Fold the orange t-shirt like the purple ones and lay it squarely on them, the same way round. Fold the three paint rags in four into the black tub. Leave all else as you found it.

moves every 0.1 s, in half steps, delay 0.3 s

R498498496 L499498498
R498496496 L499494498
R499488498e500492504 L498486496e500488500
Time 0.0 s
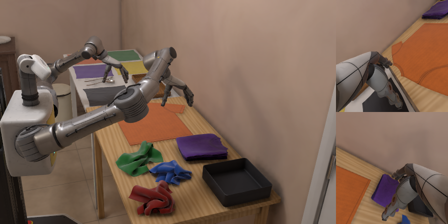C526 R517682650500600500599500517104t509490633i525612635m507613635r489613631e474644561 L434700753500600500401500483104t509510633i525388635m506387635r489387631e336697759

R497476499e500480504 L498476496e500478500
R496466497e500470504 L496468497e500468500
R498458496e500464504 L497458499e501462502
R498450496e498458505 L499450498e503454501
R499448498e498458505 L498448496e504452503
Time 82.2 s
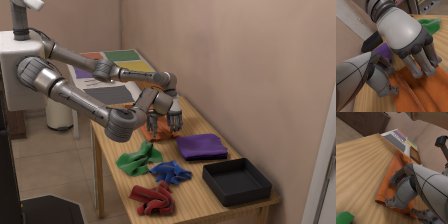C526 R491728662499600501469499595044t514520634i525581636m507581636r488581632e464664561 L513727673499600500464500593044t514479634i525419636m507419636r488419632e423673722

R496514502 L496514497
R496506502 L496508500502500499500
Lm500499500
Rt500501500 Lm500498500
L496504502t500499500i500499500
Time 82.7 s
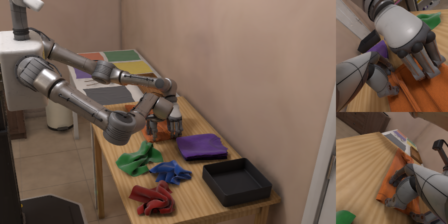C526 R490733662499600503468497595045t514520634i525581636m507581635r488581632e463668561 L514733671500600499465501594044t514480634i525420635m506420635r488419632e424674717

Rt500502500i500498500m500498500r500498500 Lt500498500i500501500m500500501r500502500
R496506502t500505499i500497499r500496500 L496504505t500496500i500502500r500504500
R496506505t501512498i499493499m500497499r500494500 Lt501489498i500506499m500502500r500505500
R495506507t501518497i499491499m500496499 L495504507t501483496i499510498m500504499r500504500
R495504507t501516497i499492499m500496499r500497500 L494504510t501484496i499510498m500505499r500503500
R495504507t500511498i500493499m500495500r500497500 L494502510t500489498m500504500r500503500
R496502505t500507499i500494499m500495500r500496500 L493502508t499493499i500505499m500503500r500504500
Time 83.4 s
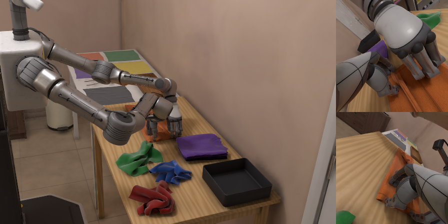C526 R490733662499600503468497595039t514523633i525578635m507579635r488577632e463668562 L514733671501600500465500594039t514476634i525421635m506421635r488423632e424674717

R496502505t499505499i500494499m500496500r500495500 L493502508t499495500i500504500m500503501r500504500
R496502505t499505499i500495499m500496500r500495500 L493502508t499495500i500504500m500503501r500504500
R496502505t499505499i500495499m500496500r500496500 L493500508t499496499i500504500m500503501r500503500
R496500505t499505499m500497500r500497500 L493502508t499495498i500506499m500504500r500504500
R496500505t499505499i499496499m500497500r500497500 L493502508t499495499m500504500r500504500
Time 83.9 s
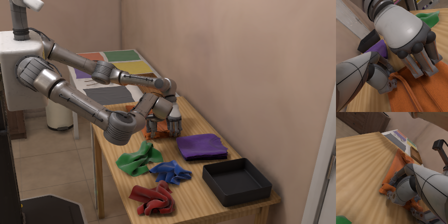C526 R490734664499600503468496595012t517541631i524567634m507571634r489571632e463669563 L513734673501600500465500594014t517460631i524432633m506428633r488428632e423675719

R496502505t499506499i499495500m500497500 L493502508t499495499i499505499
R496502505t499506498i499495499r500498500 L493502508t499495499i499505499m500502500r500502500
R495502507t500507498i500494499m500497500r500497500 L493502508t499494498m500503500r500502500
R495502507t500508497m500497499 L494502510t499494498i500506499
R495502507t500508497 L494502510t500494498m500503500r500502499
